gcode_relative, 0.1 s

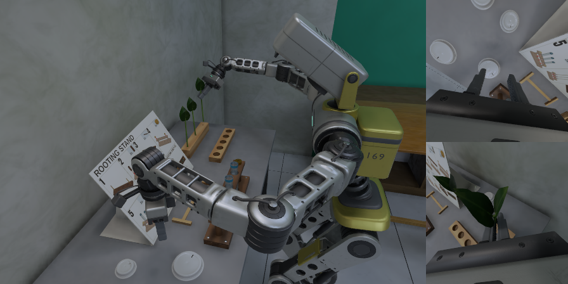R 624 -356 211, 50 58 -64, 76 -66 0, 5. L 474 410 155, 0 0 -100, 49 -87 0, 48. Base. Camera 171 854 722, 27 -81 -52, -96 -29 -4

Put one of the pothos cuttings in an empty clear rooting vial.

T1 G91 G1 X-14.3 Y12.9 Z2.0 A0.0 B0.0 C0.0 S6.7
